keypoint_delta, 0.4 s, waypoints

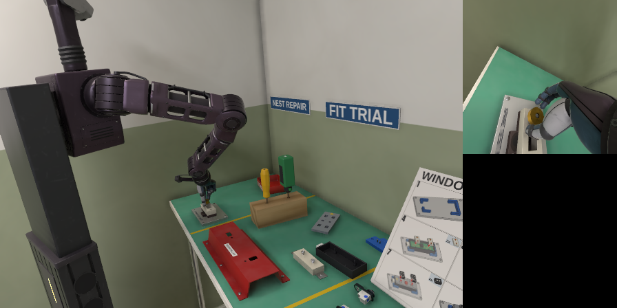R -158 497 1102, 0 100 1, 11 -1 99, 39, tips 12 14 105, 20 65 106, 5 65 105, -9 34 56, -18 32 50. Base. Camera 549, -3 28 96, 99 11 0

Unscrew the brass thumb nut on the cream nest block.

R500500498459501516544501480t500500500i500500500m500500500r500500500l501500500 B500500500
